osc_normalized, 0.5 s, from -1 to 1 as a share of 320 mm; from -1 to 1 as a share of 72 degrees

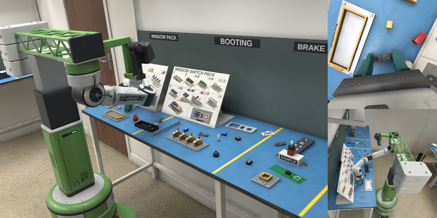R -91 453 870, -30 -19 -93, -54 84 0, 53. Base. Camera 1516 -553 1581, -72 59 -37, 66 75 -10

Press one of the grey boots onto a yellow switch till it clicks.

[0.087, -0.031, 0.259, 0.086, -0.014, -0.041, 0.08, 0.000, 0.000, 0.000]
